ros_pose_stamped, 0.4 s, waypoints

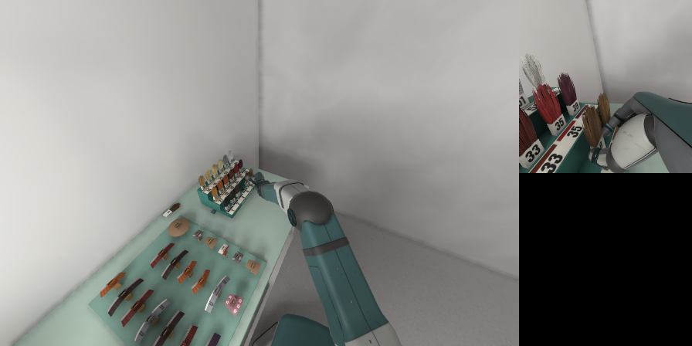R 588 589 52, 0 77 -64, 100 0 0, 10, tips 15 29 124, 15 65 125, 7 44 66. Base. Head 28 42. Camera 14 213 727, 66 35 -67, 47 -88 0
pose: {position: {x: 0.5881, y: 0.5895, z: 0.0525}, orientation: {x: -0.640, y: -0.639, z: -0.304, w: 0.301}}
gripper: {position: 0.0100}
thumb: {thumb_x: 0.0151, thumb_y: 0.0294, thumb_z: 0.1243}
index: {index_x: 0.0155, index_y: 0.0648, index_z: 0.1252}
middle: {middle_x: 0.0069, middle_y: 0.0439, middle_z: 0.0661}
base: {forward: 0.0000, left: 0.0000, turn_left: 0.000}
head: {pan: 0.490, tilt: 0.732}

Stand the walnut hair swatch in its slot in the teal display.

pose: {position: {x: 0.5880, y: 0.5900, z: 0.0491}, orientation: {x: -0.639, y: -0.639, z: -0.304, w: 0.301}}
gripper: {position: 0.0000}
thumb: {thumb_x: 0.0161, thumb_y: 0.0335, thumb_z: 0.1233}
index: {index_x: 0.0160, index_y: 0.0606, index_z: 0.1242}
middle: {middle_x: 0.0069, middle_y: 0.0440, middle_z: 0.0663}
base: {forward: -0.0001, left: 0.0000, turn_left: 0.000}
